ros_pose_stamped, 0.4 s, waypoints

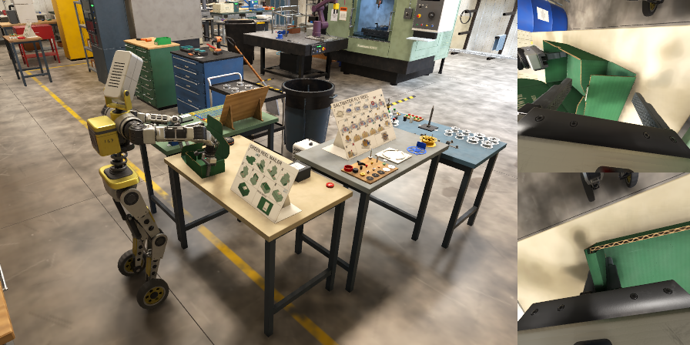R 452 -151 25, -21 2 -98, 6 100 0, 9. L 468 158 86, -4 -70 -71, 4 71 -70, 110. Base. Camera -488 -1926 1120, 53 70 -48, 80 -61 0
right_pose: {position: {x: 0.4520, y: -0.1513, z: 0.0246}, orientation: {x: -0.031, y: -0.994, z: -0.004, w: 0.103}}
right_gripper: {position: 0.0091}
left_pose: {position: {x: 0.4677, y: 0.1581, z: 0.0864}, orientation: {x: -0.028, y: -0.925, z: 0.379, w: 0.012}}
left_gripper: {position: 0.1096}
base: {forward: 0.0000, left: 0.0000, turn_left: 0.000}

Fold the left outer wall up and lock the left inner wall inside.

right_pose: {position: {x: 0.4521, y: -0.1515, z: 0.0245}, orientation: {x: -0.031, y: -0.994, z: -0.004, w: 0.103}}
right_gripper: {position: 0.0000}
left_pose: {position: {x: 0.4656, y: 0.1250, z: 0.0753}, orientation: {x: -0.028, y: -0.917, z: 0.398, w: 0.012}}
left_gripper: {position: 0.1100}
